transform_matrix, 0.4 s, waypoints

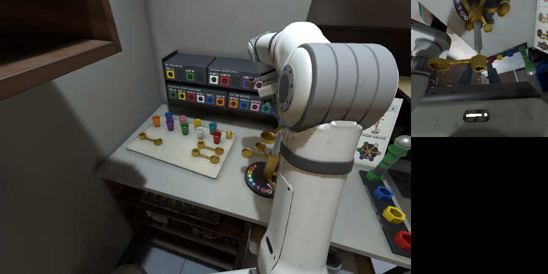R 459 -160 299, -46 -34 -82, 59 -80 0, 33. Base. Head -6 39. Camera 9 141 621, 77 -8 -63, -11 -99 0
matrix: 0.660 0.595 -0.459 0.459 0.489 -0.804 -0.338 -0.160 -0.570 -0.001 -0.822 0.299; gripper: 0.033
base: 0.000 0.000 0.000
head: -0.108 0.685

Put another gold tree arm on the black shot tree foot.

matrix: 0.660 0.595 -0.459 0.461 0.490 -0.803 -0.338 -0.160 -0.570 -0.002 -0.822 0.226; gripper: 0.000
